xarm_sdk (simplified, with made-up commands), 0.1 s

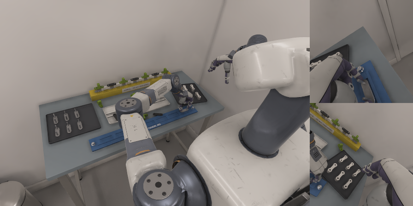R 453 -360 255, 0 0 -100, 100 0 0, 96, tips 15 -12 123, 21 106 124, 4 106 125, -13 107 122, -28 104 102. L 501 -236 33, -14 0 -99, 0 100 0, 26, tips 15 -19 124, 15 -74 125, 6 -44 68, -10 -41 60, -22 -40 54. Base. Camera -21 321 712, 62 -41 -67, -49 -87 8
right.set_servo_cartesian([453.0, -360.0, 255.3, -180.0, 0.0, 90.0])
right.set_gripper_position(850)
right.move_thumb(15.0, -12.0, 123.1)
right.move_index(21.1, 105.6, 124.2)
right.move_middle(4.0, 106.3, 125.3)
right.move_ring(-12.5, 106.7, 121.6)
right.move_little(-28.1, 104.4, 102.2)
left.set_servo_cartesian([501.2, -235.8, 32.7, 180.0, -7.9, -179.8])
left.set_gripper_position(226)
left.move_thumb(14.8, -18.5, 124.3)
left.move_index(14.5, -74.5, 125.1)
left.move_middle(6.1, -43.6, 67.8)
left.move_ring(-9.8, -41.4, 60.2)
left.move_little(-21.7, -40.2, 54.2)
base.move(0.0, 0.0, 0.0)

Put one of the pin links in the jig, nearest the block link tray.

right.set_servo_cartesian([452.9, -359.9, 255.4, -180.0, 0.0, 90.0])
left.set_servo_cartesian([498.5, -235.5, 31.6, 180.0, -2.8, -179.8])
left.set_gripper_position(94)
left.move_thumb(15.0, -24.2, 123.6)
left.move_index(15.1, -69.1, 124.5)
left.move_middle(6.1, -43.6, 67.7)
left.move_ring(-9.9, -40.8, 60.9)
left.move_little(-21.2, -40.4, 54.8)
base.move(0.0, 0.1, 0.0)
